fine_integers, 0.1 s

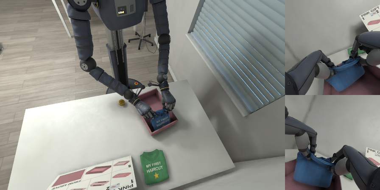R 619 -82 894, 68 34 -65, 71 -6 71, 2, tips 14 32 126, 26 49 125, 2 50 126, -10 43 56, -22 42 51. L 626 4 895, 46 -30 -83, -86 6 -50, 1, tips 13 -37 125, 18 -53 126, 4 -53 127, -13 -47 121, -28 -49 109. Base. Camera 840 -350 1677, -43 31 -85, 52 85 5
61925,-8176,89439,17621,19283,11247,242,1355,3188,12571,2595,4883,12529,158,4976,12563,-1036,4319,5568,-2193,4165,5097,62646,392,89486,-18744,21632,-8233,131,1319,-3666,12549,1789,-5270,12606,417,-5322,12652,-1287,-4721,12127,-2791,-4935,10947,0,0,0

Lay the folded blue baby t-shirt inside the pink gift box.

60526,-8095,88759,17765,19400,11078,0,1721,5952,11560,2076,3810,12070,502,3867,12027,-1056,4353,5543,-2130,4110,5146,61302,524,88850,-18930,21761,-8051,0,1683,-6213,11562,1929,-3775,12042,413,-4568,12303,-1279,-4685,12109,-2781,-4932,10947,1,0,-5
